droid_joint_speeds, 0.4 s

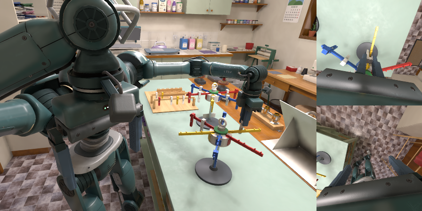R joints 148 70 -112 110 -60 115 -117, 331 -344 1290, -1 0 -100, -35 -94 0, 110. L joints 90 38 -81 73 -93 99 64, 563 253 1105, 0 0 -100, 50 -87 0, 16. Torso joints 490. Base. Camera 503 -538 1511, -35 83 -44, 92 40 3

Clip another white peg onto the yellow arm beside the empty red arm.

[0.00, 0.00, 0.00, 0.00, 0.00, 0.00, 0.00, 0.00, -0.10, -0.01, -0.03, 0.00, -0.05, -0.11, 0.00, 1.00, 0.000, 0.000, 0.000, 0.000]
